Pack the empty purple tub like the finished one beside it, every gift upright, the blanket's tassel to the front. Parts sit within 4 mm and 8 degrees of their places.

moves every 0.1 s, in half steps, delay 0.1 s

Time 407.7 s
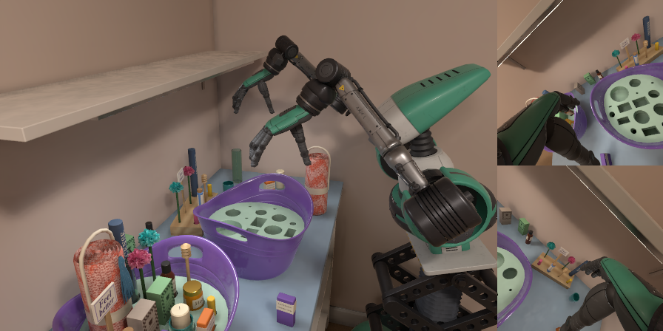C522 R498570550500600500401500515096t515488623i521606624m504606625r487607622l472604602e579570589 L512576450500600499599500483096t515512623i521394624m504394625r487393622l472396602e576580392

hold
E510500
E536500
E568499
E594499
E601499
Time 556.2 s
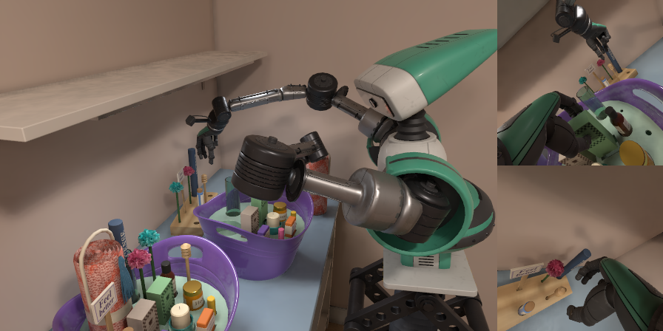C522 R456615561500600501448500586048t515515625i524578626m506578626r490540566l478539560e554557551 L501615493472595513586531459030t515476624i524432625m506432625r489458556l478458551e499560400

L500518500
L502522500
L502524498
L500532500
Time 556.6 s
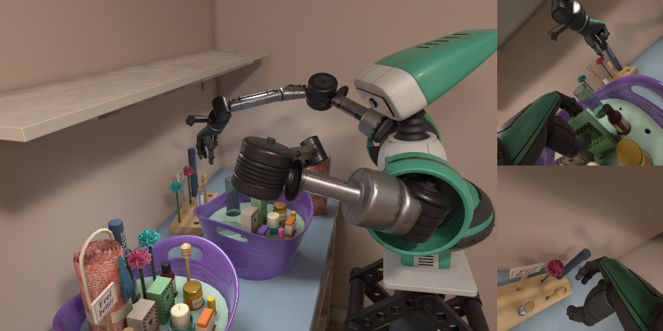C522 R456615561500600501449500586048t515515625i524578626m506578626r490540566l478539560e554557551 L501618493471595512586531460030t515476624i524432625m506432625r489458556l478458551e499562402

L500538500
L500534500e498510508
L500522500
hold
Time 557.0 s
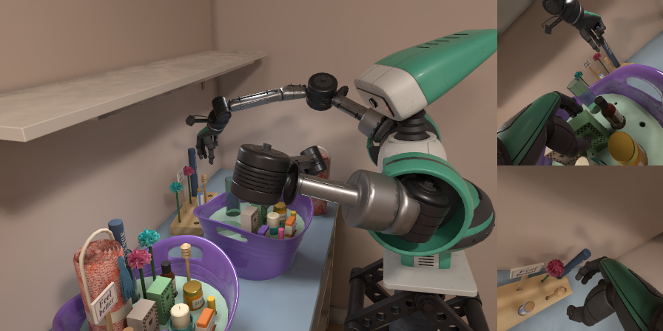C522 R456615561500600501448500586048t515515625i524578626m506578626r490540566l478539560e554557551 L500625493471595512586531460030t515476624i524432625m506432625r489458556l478458551e498565403

hold
hold
Lt500492498i499503499
Lt500497500i500501500m500501500
Lt500501500i500499500m500499500
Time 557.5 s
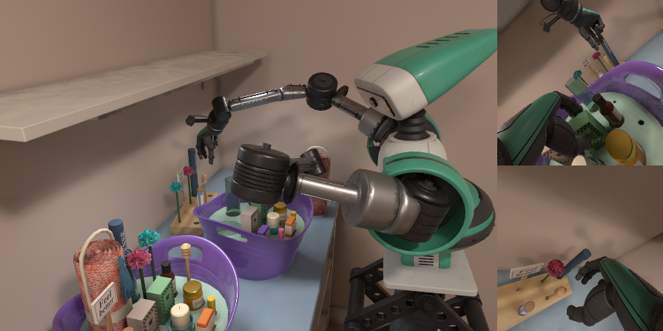C522 R456615561500600501448500586048t515515625i524578626m506578626r490540566l478539560e554557551 L500626493471595512586531460030t515477624i523432625m506432625r489458556l478458551e498565404

Lt500501500i500499500m500498500
Lt500502500i500498500m500498500
Lt500502500i500497500m500497500
Lt500504500i500495500m500495500r500501501l500501501
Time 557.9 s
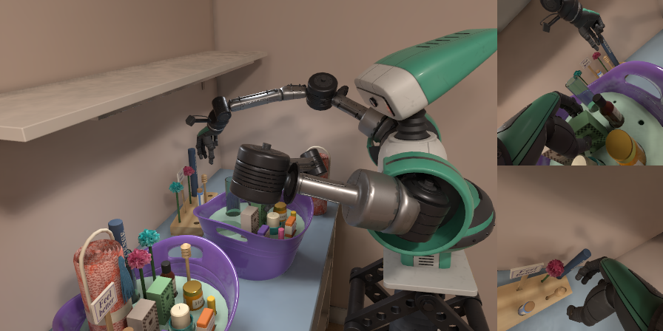C522 R456615561500600501448500586048t515515625i524578626m506578626r490540566l478539560e554557551 L500626493471595512586531460034t515479624i524430625m506430625r489458556l478458551e498565404

Lr501503503
Li500497500r500502506l501502505
Lr500501505l501501504
R500500498t500504500i500496500m500497500 L500496500m500499500
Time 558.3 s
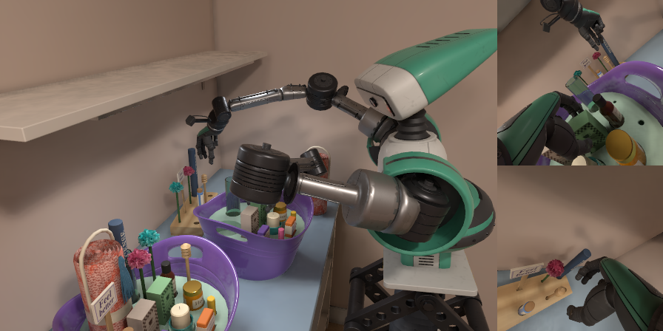C522 R456615561500600501448500586048t515515625i524578626m506578626r490540566l478539560e554557551 L500626493471595512586531460042t515482624i524425625m506425625r490460561l478460555e498565404

R497508488502506502500t500504499i499498499m500498499 L500478500i500499500r500500502l501501503
R493518474506510502500t500508499i499496499m500496499r500500498l501501498 L500460498r500500502
R490528461510518504500t500501500i500499500m500499500r500500499l501500500e471516475 L496456492r500500502l501501503
R488532455512522505500t500504500i500497500m500498500l500500499e465526470 L491462484500502500500r500500502l500500502
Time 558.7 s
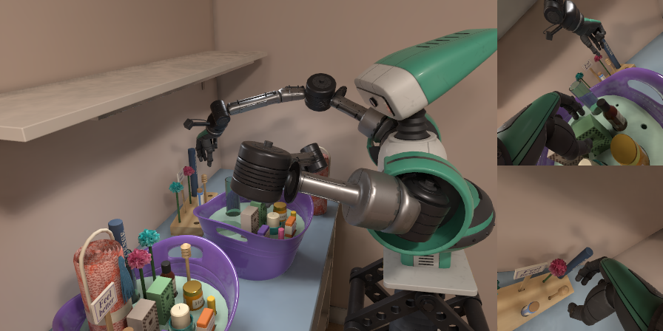C522 R455617558499600503453497588039t515521624i523574625m506575625r490540565l479539559e552557550 L500621493471595512586531460043t515482624i524424625m506424625r490460563l479461557e498563403

R486530451516528507500t500499500i500499500r500500501l500500501 L480466463500510500500r500500502
R482522451516528507500t500503500 L467464440498516498500r500500502
R482526453516528505500t500499500 L458462416498526496500l500500501e534504350
R482528459514524505500e457544444 L455460402496532496500
